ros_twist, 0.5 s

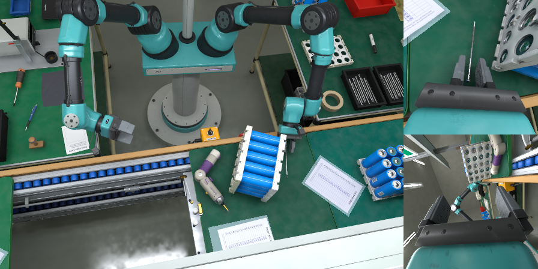R 630 -279 1074, 36 92 -19, -6 -18 -98, 94. L 659 386 877, 81 -13 -57, -16 -99 0, 24. Camera 1180 -141 2257, -41 10 -91, 10 99 7

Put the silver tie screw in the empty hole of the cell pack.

right_twist: {linear: {x: 0.000, y: 0.000, z: 0.000}, angular: {x: 0.00, y: 0.00, z: 0.00}}
right_gripper: {position: 0.094}
left_twist: {linear: {x: 0.000, y: 0.001, z: -0.008}, angular: {x: 0.00, y: 0.00, z: 0.00}}
left_gripper: {position: 0.024}
